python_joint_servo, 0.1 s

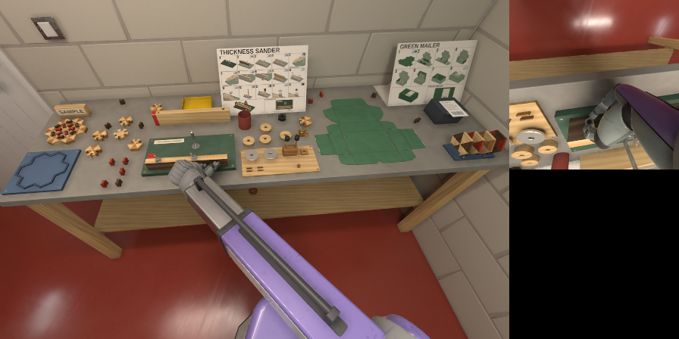R joints -61 81 148 -37 -60 -81, 515 534 45, 94 -20 -28, -18 40 -90, 0, tips 16 32 122, 16 61 122, 7 33 77, -8 30 70, -17 31 62. Torso joints 649. Base. Camera 25 198 780, 57 20 -80, 33 -94 0
arm.servo_j([-1.063, 1.408, 0.148, -0.647, -1.046, -1.418])
arm.gripper.move(0.000)
arm.move_thumb(0.016, 0.032, 0.122)
arm.move_index(0.016, 0.061, 0.122)
arm.move_middle(0.007, 0.033, 0.077)
arm.move_ring(-0.008, 0.030, 0.070)
arm.move_little(-0.017, 0.031, 0.062)
torso.move(0.649)
base.move(0.000, 0.000, 0.000)

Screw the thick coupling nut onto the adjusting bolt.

arm.servo_j([-1.070, 1.405, 0.152, -0.670, -1.071, -1.417])
arm.move_thumb(0.016, 0.035, 0.121)
arm.move_index(0.016, 0.060, 0.122)
arm.move_middle(0.007, 0.034, 0.082)
arm.move_ring(-0.009, 0.030, 0.073)
arm.move_little(-0.017, 0.032, 0.065)
